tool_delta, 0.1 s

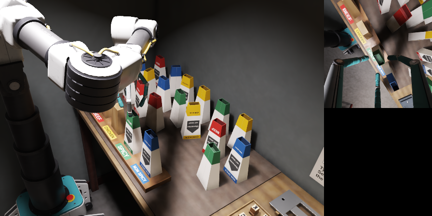R -94 587 828, 3 100 1, 90 -3 -44, 66, tips 0 -39 199, 35 20 200, -34 19 200. Base. Camera 1616, 2 58 82, 100 -3 0

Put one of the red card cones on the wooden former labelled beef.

R527500483500499518502t500499500i500500500m499502500 B500500500
